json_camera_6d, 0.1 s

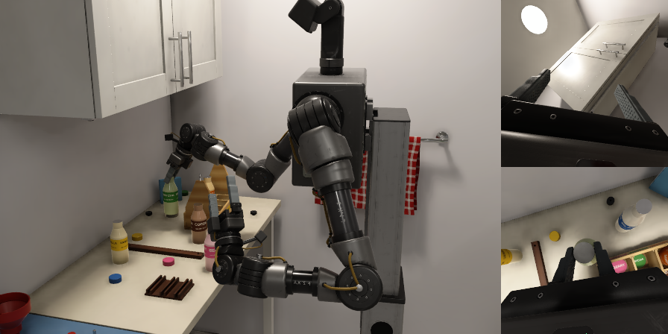R -305 43 2086, -46 79 40, 33 -26 91, 32. L -74 58 1402, -15 -91 39, -43 42 80, 110. Base. Camera 824, -1 -96 -28
{"right": {"position": [-0.305, 0.043, 2.086], "rotation": [-0.825, -0.548, 0.137, 0.326, -0.264, 0.908], "gripper": 0.032}, "left": {"position": [-0.074, 0.058, 1.402], "rotation": [0.891, 0.051, 0.450, -0.429, 0.416, 0.802], "gripper": 0.110}, "base": [0.000, 0.000, 0.000]}

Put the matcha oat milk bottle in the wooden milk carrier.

{"right": {"position": [-0.287, 0.014, 2.131], "rotation": [-0.780, -0.583, 0.227, 0.439, -0.250, 0.863], "gripper": 0.001}, "left": {"position": [-0.073, 0.058, 1.402], "rotation": [0.891, 0.052, 0.450, -0.429, 0.415, 0.802], "gripper": 0.110}, "base": [0.000, 0.000, 0.000]}
